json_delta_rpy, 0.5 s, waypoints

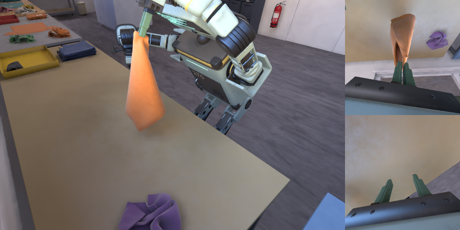R 469 -200 134, 1 0 -100, -45 -89 -1, 54. L 563 122 444, 45 0 -89, 23 97 11, 6. Base. Camera 884 720 626, -47 -63 -61, -80 60 0

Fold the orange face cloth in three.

{"right": {"position": {"x": 8.5, "y": 3.9, "z": -1.9}, "rotation": {"roll": 1.0, "pitch": -2.0, "yaw": 0.0}}, "left": {"position": {"x": -0.1, "y": 0.0, "z": 0.1}, "rotation": {"roll": 0.0, "pitch": 0.0, "yaw": -0.1}, "grip": 0.04}, "base": {"forward": 0.1, "left": 0.3, "turn_left": 0.0}}
